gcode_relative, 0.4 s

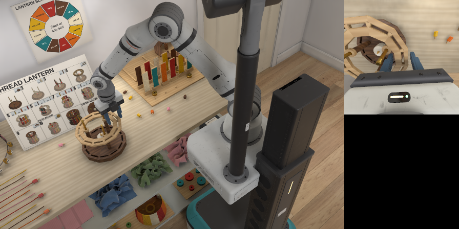R 443 375 113, 0 0 -100, 10 -100 0, 46. Base. Camera -519 619 1092, 61 -33 -72, -56 -83 -9

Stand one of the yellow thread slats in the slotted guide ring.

G91 G1 X1.2 Y-1.6 Z16.9 A0.0 B0.0 C0.5 S46.0
